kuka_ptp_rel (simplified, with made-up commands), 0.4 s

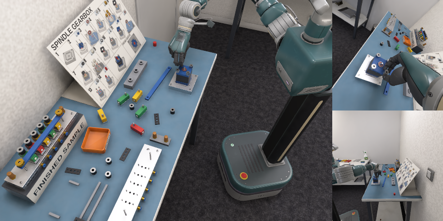R joints 136 62 -136 112 -60 44 160, 491 -179 107, -1 1 -100, 59 81 0, 8, tips 16 36 124, 24 59 125, 6 59 125, -10 43 56, -22 42 51. Torso joints 602. Base. Camera 713 699 915, -11 -60 -79, -99 17 0

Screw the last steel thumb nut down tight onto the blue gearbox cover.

PTP_REL {A1 0.13, A2 0.19, A3 -0.10, A4 0.23, A5 -0.18, A6 0.00, A7 0.09}
GRIP(13.2)
SET_thumb({thumb_x 0.7, thumb_y -3.2, thumb_z -0.4})
SET_index({index_x 0.3, index_y 2.1, index_z 0.1})
SET_middle({middle_x 0.0, middle_y 2.8, middle_z 0.0})
